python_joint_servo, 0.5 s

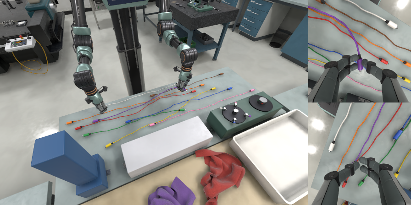R joints 15 13 78 13 -94 -34, 498 -335 943, -1 0 -100, 85 52 -1, 0, tips 0 -9 145, 12 7 146, -12 8 146. L joints 20 -6 72 -6 -92 -64, 526 187 939, 0 0 -100, -40 92 0, 6, tips 0 13 145, 12 -11 146, -12 -10 146. Torso joints 932. Base. Camera 1071 -217 1571, -61 22 -76, 38 93 -3
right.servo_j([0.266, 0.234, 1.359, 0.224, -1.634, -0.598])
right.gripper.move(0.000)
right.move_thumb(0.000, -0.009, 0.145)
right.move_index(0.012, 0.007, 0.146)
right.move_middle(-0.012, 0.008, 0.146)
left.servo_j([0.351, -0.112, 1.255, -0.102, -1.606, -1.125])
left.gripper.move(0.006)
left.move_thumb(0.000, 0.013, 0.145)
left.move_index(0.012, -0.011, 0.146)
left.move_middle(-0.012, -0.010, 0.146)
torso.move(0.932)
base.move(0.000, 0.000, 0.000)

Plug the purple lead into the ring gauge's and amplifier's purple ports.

right.servo_j([0.263, 0.342, 1.314, 0.331, -1.589, -0.116])
right.gripper.move(0.028)
right.move_thumb(0.000, -0.023, 0.145)
right.move_index(0.012, 0.022, 0.147)
right.move_middle(-0.012, 0.022, 0.147)
left.gripper.move(0.000)
left.move_thumb(0.000, -0.005, 0.136)
left.move_index(0.012, 0.003, 0.140)
left.move_middle(-0.012, 0.003, 0.140)
